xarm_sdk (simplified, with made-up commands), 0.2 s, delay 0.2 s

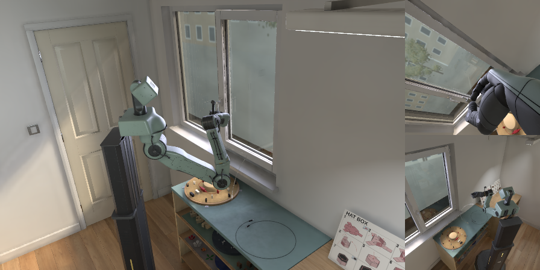R 394 296 738, -37 93 -6, 87 32 -38, 0, tips 22 44 128, 25 65 131, 8 54 76, -13 52 67. Base. Camera 434 -1442 1381, -7 91 -41, 100 5 -6
arm.set_servo_cartesian([394.4, 295.6, 738.4, -99.7, -67.4, 30.6])
arm.set_gripper_position(0)
arm.move_thumb(22.0, 43.9, 128.2)
arm.move_index(25.5, 64.8, 131.3)
arm.move_middle(8.1, 54.1, 75.6)
arm.move_ring(-13.4, 51.6, 67.1)
base.move(0.0, 0.0, 0.0)

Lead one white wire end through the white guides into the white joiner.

arm.set_servo_cartesian([341.3, 366.0, 739.3, -99.9, -67.3, 41.8])
arm.set_gripper_position(2)
arm.move_thumb(25.7, 58.9, 121.1)
arm.move_index(28.2, 48.9, 121.0)
arm.move_middle(8.0, 54.1, 75.5)
arm.move_ring(-13.4, 51.7, 67.4)
